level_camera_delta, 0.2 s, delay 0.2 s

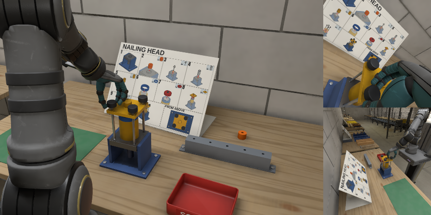R -138 383 745, -1 100 0, 76 1 65, 31, tips 13 18 104, 20 61 105, 6 61 105. Base. Camera 605, 0 47 88, 100 0 0

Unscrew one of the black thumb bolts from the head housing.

R500500500499618498501t500500500i500500500m500500500
